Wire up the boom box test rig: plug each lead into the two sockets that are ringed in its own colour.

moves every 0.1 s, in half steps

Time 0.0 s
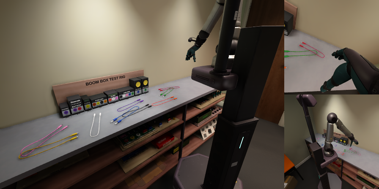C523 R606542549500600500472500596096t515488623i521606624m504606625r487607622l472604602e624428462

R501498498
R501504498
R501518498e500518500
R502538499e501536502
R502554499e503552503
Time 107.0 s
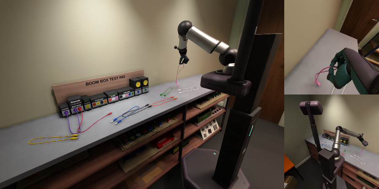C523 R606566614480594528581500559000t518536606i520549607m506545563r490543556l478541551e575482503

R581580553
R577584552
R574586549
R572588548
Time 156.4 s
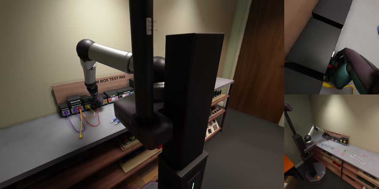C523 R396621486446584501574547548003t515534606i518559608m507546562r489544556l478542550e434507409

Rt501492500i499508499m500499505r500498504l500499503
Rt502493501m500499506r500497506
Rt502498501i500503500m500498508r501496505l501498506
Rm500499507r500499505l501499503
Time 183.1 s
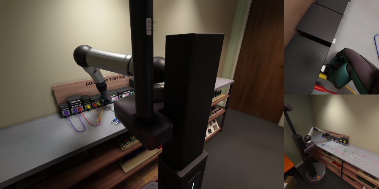C523 R411621493447585501575547547000t518535606i519556608m507546562r490544555l478542550e431514405

R494496509495512497500
R493494511495512497500t503516490i504484489l500499501
R491494512497510497500t503519488i504482487
R490496514498508499500t504522486i505480485
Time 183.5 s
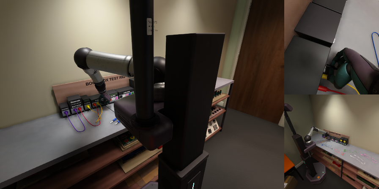C523 R410620494449586502579546541000t517535606i519556608m507546562r490544555l477542551e431517405

R491496516498506499500t505524484i506478482l501500500
R489496518t506526482i506476480
R488496520498504499500t507527480i507475478
R488496520t506527480
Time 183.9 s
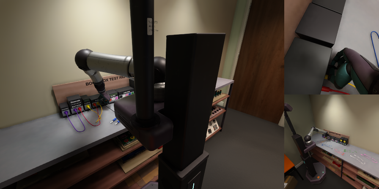C523 R409620495449586502580546538000t515536605i519556608m507546562r490544556l478542551e431519407

hold
R494496513
R500498506505490503500
R506500502509484506500
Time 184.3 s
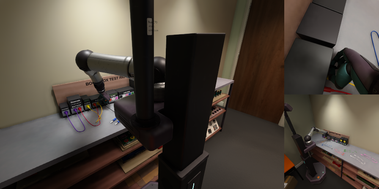C523 R408621496449586502580546538000t513537605i518557608m507546562r490544556l478542551e431519407

R509500498509482506500
R509500496507486504500
hold
hold
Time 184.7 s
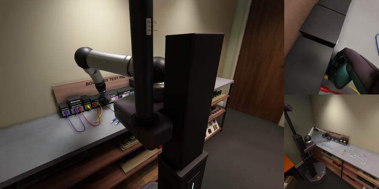C523 R409621495447585502575547547000t515537605i519556608m507546562r490544556l478542551e431516406

hold
Rt506525482i506475479
Rt503513493i503486492
Rt500499500i500499500
Rt500498500i500502500
Rt500496500i500505500
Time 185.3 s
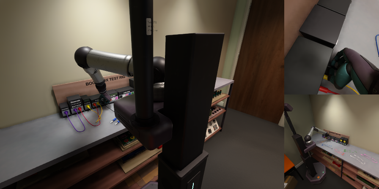C523 R409621495447585502575546547002t515535606i518557609m507546562r490544556l478542551e431515406

Rt500493500i499509499m500499503r500498502l500499502
Rt501493500m500499506r500499504l500499503
Rt502497500i499504499r500499504l501498506
Rm500500506r500497504l501500504
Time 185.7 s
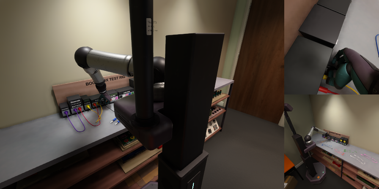C523 R409621495447585502575546547013t516528606i517565607m507545567r490542559l478540554e431515406

Rt501502500i500499500m499500506r500497504l500500502
Rm499499505r500498504l500500502
R504492501m500499504r500500502
R510482501m500500502r500500502e499494496
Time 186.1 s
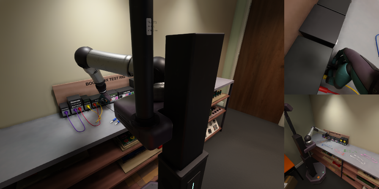C523 R409621495447585502575546547010t517529606i518565608m506543573r490539564l478540557e431515406

R523464498501492498500m500500501r500500502l501500501
R540444490503480497500l501500501
R560434479508458494500r500501501
R576434465513438489500r500501501l500499501
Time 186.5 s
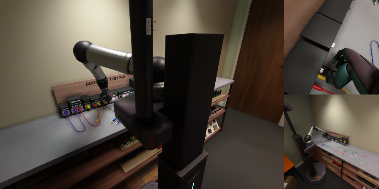C523 R415613494448585498571544555010t517530606i518565608m506543574r490540565l479540558e433507405

R592444467516424488500
R601460478518418488500
R601474494517424490500
R588484503517436492500e643404613
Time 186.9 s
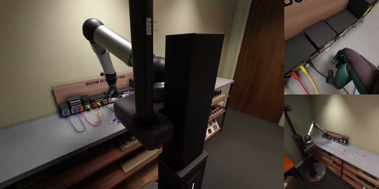C523 R431606489457589485542534584010t517530606i518565608m506543574r490540566l478539559e447484415

R575490506514448495500e654428612
R565492503513454497500
R565496505513454497500
R564496507513454499500
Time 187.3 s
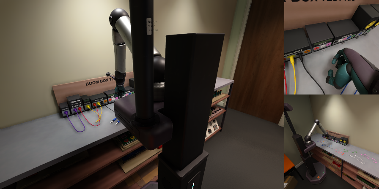C523 R443605490465592481517526595010t517530606i518565608m506543574r490540566l478539559e476474434

R563496511512454501500
R563498511512454503500
R572506509514448504500
R584512510515440506500
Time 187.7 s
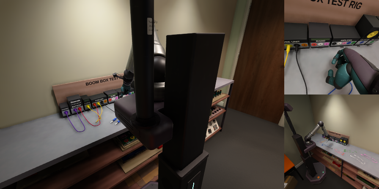C523 R454605492471593479489519598010t517530606i518565608m506543574r490540566l478539559e506476446

R596518512518432509500
R608524515520424512500
R610534515519422513500
R604552514515426514500
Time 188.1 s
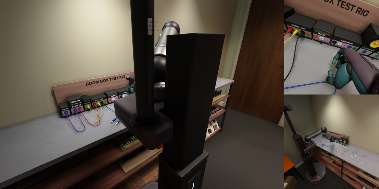C523 R470609494475594477449508586010t517530606i518565608m506543574r490540566l478539559e543490449

R584564510511440513500
R553566504506464508500
R523552500
R505532495
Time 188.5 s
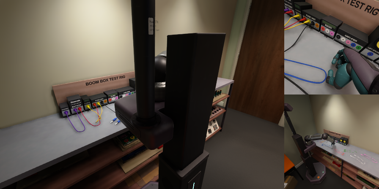C523 R481619496476594475428500570010t517530606i518565608m506543574r490540566l478539559e559509448

R501514496
hold
hold
hold
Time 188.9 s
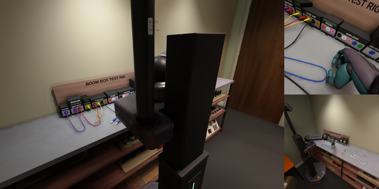C523 R481621495476594475428500570010t517530606i518565608m506543574r490540566l478539559e560511448

hold
hold
R499498498
R497498497
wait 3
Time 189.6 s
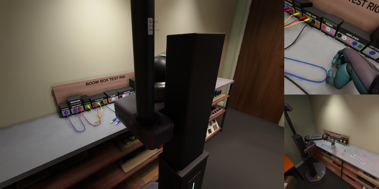C523 R481621495476594475428500570010t517530606i518565608m506543574r490540566l478539559e559511448

R486508484
R475520470
R470530465500502500500
R476534473
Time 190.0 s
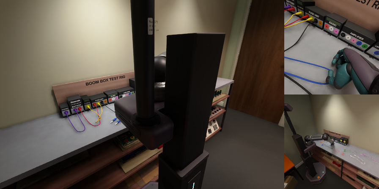C523 R477625491476594475429500570010t517530606i518565608m506543574r490540566l478539559e559512449

R486534482
R494532490
R499522496
hold
